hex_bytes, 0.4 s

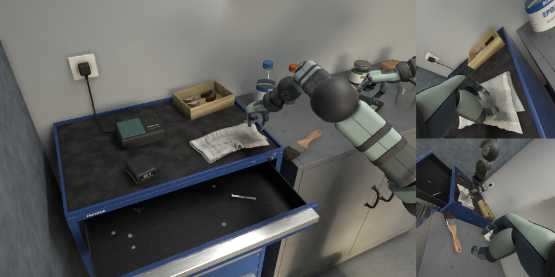R 503 538 913, -31 95 8, -92 -32 23, 18, tips 13 18 104, 13 61 106, 5 37 63, -8 34 55. L 154 623 875, 0 100 1, 82 1 -57, 16, tips 13 -20 104, 13 -59 105, 5 -37 62, -8 -34 55. Camera 806, 0 61 79, 100 0 0

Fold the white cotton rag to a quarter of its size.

7FC804804800800800C648008008008008008008008008008008008007BC8F987A81F800B7AD328018038097FC8018098008008008007FC802
